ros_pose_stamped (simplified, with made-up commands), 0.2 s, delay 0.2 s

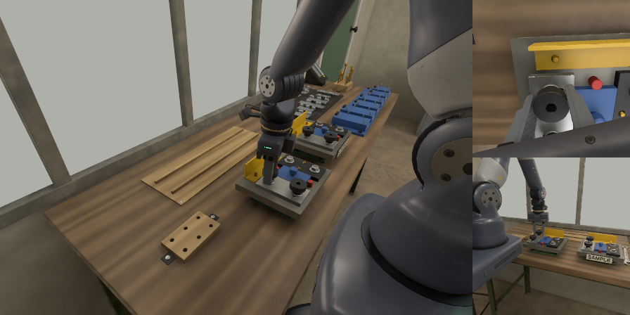R 360 -90 82, 0 0 -100, 24 -97 0, 37. Base. Camera 157 352 438, 48 -69 -54, -81 -58 2
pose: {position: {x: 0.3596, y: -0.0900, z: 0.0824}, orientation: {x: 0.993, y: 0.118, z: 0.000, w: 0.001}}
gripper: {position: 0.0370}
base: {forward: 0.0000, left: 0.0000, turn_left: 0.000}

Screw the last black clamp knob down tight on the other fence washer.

pose: {position: {x: 0.3590, y: -0.0896, z: 0.0792}, orientation: {x: 0.932, y: -0.362, z: 0.000, w: 0.000}}
gripper: {position: 0.0003}
